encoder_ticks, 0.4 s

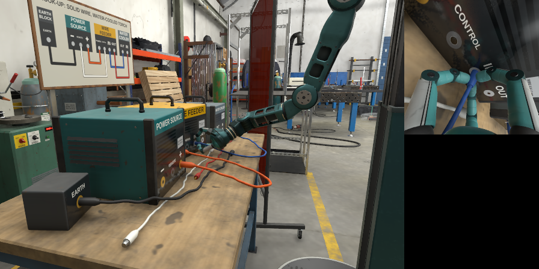R joints 7 11 61 59 -44 0, 623 8 46, 94 -6 -34, 12 -88 47, 12, tips 0 -13 135, 15 9 137, -10 6 135. Torso joints 764. Base. Camera 117 1028 344, 42 -88 -22, -90 -43 -1
2128,2174,2740,2723,1549,2042,12,0,-13,135,15,9,137,-10,6,135,764,0,0,2048

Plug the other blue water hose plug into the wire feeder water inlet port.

2128,2178,2738,2721,1548,2046,17,0,-16,135,19,10,137,-12,7,136,764,0,0,2048
